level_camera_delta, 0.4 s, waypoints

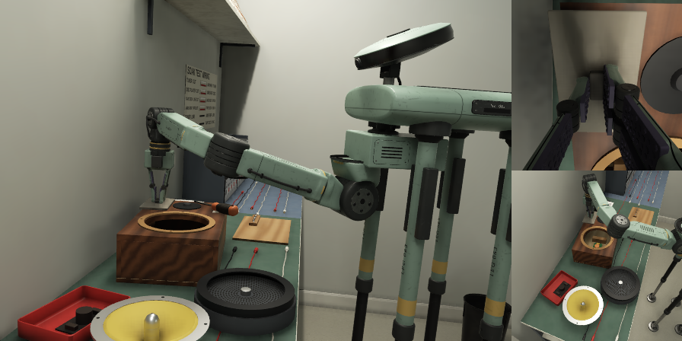R -289 309 1337, -1 100 1, 100 1 1, 13. Base. Camera 462, 1 15 99, 100 -7 0

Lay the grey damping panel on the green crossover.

R501479499500500500494 B500500500
